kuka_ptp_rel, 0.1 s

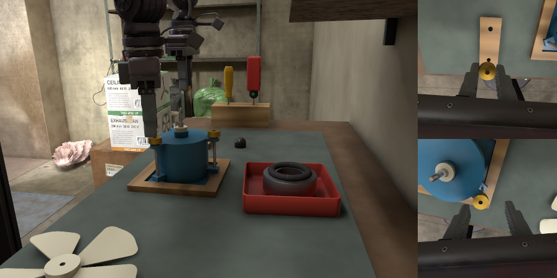R joints 74 24 -100 94 -73 -16 138, 425 -64 987, 1 0 -100, 34 -94 0, 50. L joints 77 51 -99 109 -75 -14 144, 411 210 1023, 0 0 -100, -4 -100 0, 23. Torso joints 931. Base. Camera 656 -604 1131, -22 93 -29, 98 22 -3

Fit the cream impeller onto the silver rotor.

R: PTP_REL {A1 0.16, A2 3.47, A3 -1.13, A4 1.71, A5 1.34, A6 -0.16, A7 -4.00}
R: GRIP(50.2)
L: PTP_REL {A1 0.07, A2 -3.68, A3 -0.41, A4 -1.31, A5 0.00, A6 -0.08, A7 2.43}
L: GRIP(0.2)
